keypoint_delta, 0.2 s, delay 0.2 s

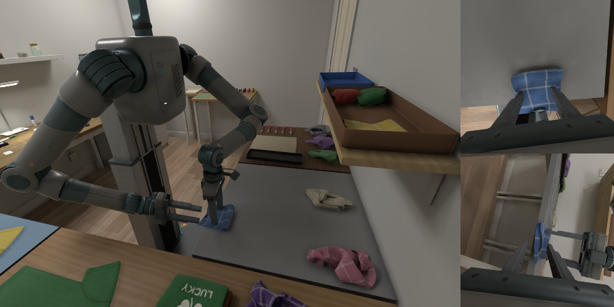R -164 613 665, 97 26 -2, 26 -97 -1, 51. L -83 602 652, 0 100 0, -21 0 -98, 72. Camera 1377, -2 46 89, 100 5 0

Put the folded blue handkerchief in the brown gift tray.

R506502496499504501502494501 L500503500498501498500499507
